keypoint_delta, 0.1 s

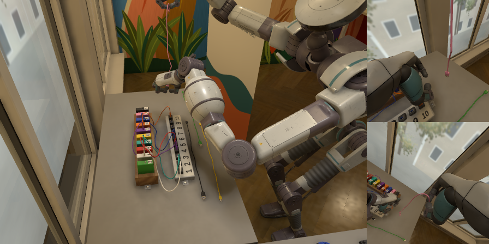R -66 372 1305, -1 100 0, -98 -1 -21, 0, tips 24 46 134, 28 66 136, 8 56 79. L -81 734 1180, -1 93 37, 99 5 -10, 10, tips 24 -36 133, 26 -79 135, 9 -54 93. Base. Camera 880, 0 61 79, 100 0 0

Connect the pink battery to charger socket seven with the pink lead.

R492500499499500502501500498t503525485i505476483m500500500 L485500509520500494513500506t500500500i500500500m500500500 B500500500
